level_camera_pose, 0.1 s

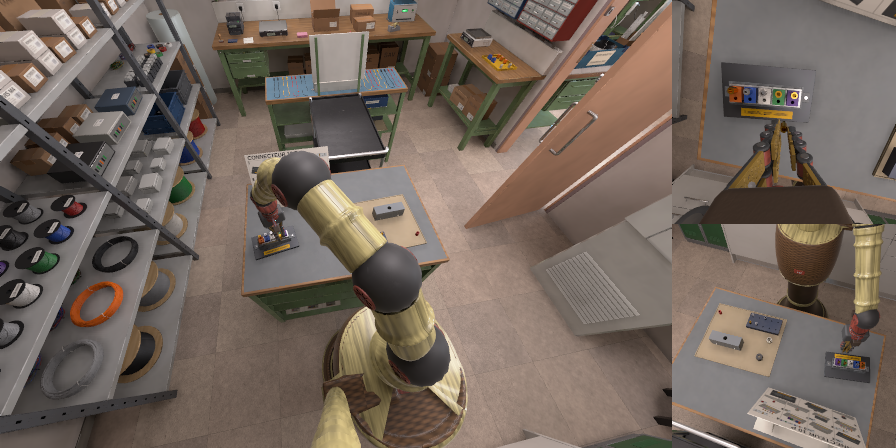R -250 889 502, 2 100 -1, 89 -1 46, 10. Base. Camera 1028, 0 85 53, 100 0 0
R438722375502600499589499546010 B500500500

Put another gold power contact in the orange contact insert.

R422722375500600499589500546005
